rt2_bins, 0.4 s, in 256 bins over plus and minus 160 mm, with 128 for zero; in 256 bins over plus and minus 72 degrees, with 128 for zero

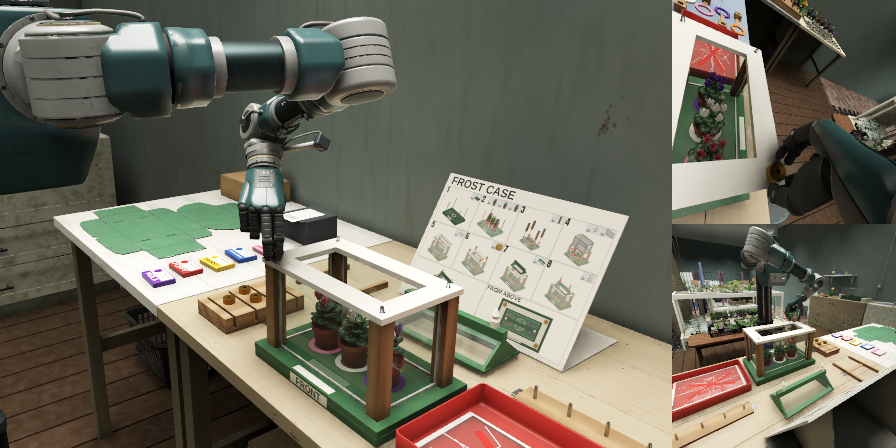R 393 -43 213, 0 1 -100, -58 -81 -1, 31, tips 15 24 124, 24 70 125, 6 70 125, -10 40 64, -22 39 59. Base. Camera -140 -849 565, 61 73 -30, 77 -64 1

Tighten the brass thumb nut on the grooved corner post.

0 129 128 129 127 128 216 173 128 128 128 128 128 128 128 128 128 128 128 129 128 128 128 128 128 128
